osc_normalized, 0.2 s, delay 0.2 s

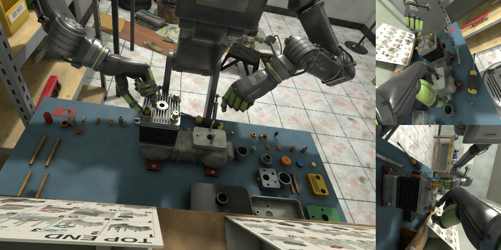R 462 -184 232, 60 52 -61, -63 78 5, 12, tips 15 28 124, 15 66 126, 6 43 74, -10 40 66, -21 39 59. L 371 73 182, 0 0 -100, -31 95 0, 39, tips 15 -10 124, 15 -84 125, 7 -43 74, -10 -40 66, -21 -39 60. Base. Camera 892 -154 662, -66 13 -74, -1 98 18

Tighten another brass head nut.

[0.002, -0.004, -0.021, 0.011, -0.013, -0.001, 0.76, 0.000, 0.000, 0.000, 0.000, 0.000, 0.000, 0.000, 0.000, 0.000, 0.000, 0.000, 0.000, 0.000, 0.000, 0.000, 0.000, 0.000, 0.000, 0.000, 0.000, 0.000, 0.18, 0.000, 0.000, 0.000, 0.000, 0.000, 0.000, 0.000, 0.000, 0.000, 0.000, 0.000, 0.000, 0.000, 0.000, 0.000, 0.000, 0.000, 0.000]
